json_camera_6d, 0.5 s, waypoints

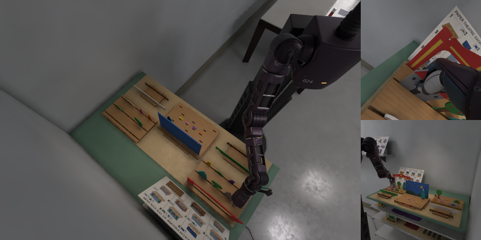R 278 403 934, -3 46 89, -64 68 -37, 0, tips 13 32 104, 19 44 106, 5 44 105, -8 33 53, -17 33 47. Base. Camera 1953, 0 -43 -90
{"arm": {"position": [0.278, 0.403, 0.934], "rotation": [0.771, 0.577, -0.271, -0.636, 0.676, -0.371], "gripper": 0.000, "thumb": [0.013, 0.032, 0.104], "index": [0.019, 0.044, 0.106], "middle": [0.005, 0.044, 0.105], "ring": [-0.008, 0.033, 0.053], "little": [-0.017, 0.033, 0.047]}, "base": [0.000, 0.000, 0.000]}

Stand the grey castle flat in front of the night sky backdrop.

{"arm": {"position": [0.278, 0.391, 0.907], "rotation": [0.771, 0.577, -0.271, -0.636, 0.676, -0.371], "gripper": 0.000, "thumb": [0.014, 0.044, 0.100], "index": [0.018, 0.037, 0.103], "middle": [0.005, 0.038, 0.103], "ring": [-0.008, 0.033, 0.049], "little": [-0.017, 0.034, 0.044]}, "base": [0.000, 0.000, 0.000]}
